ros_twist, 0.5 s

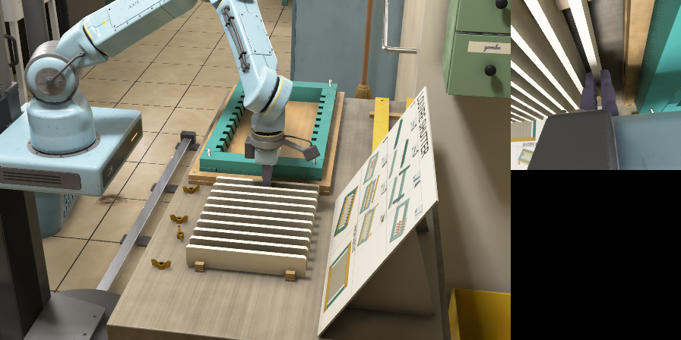R 565 -172 44, 0 0 -100, 0 100 0, 7. Base. Camera 752 -1459 773, -14 87 -47, 99 16 0

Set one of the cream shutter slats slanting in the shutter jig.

twist: {linear: {x: -0.003, y: 0.023, z: 0.109}, angular: {x: 0.07, y: 0.00, z: 0.00}}
gripper: {position: 0.000}
cmd_vel: {linear: {x: 0.000, y: 0.000}, angular: {z: 0.000}}
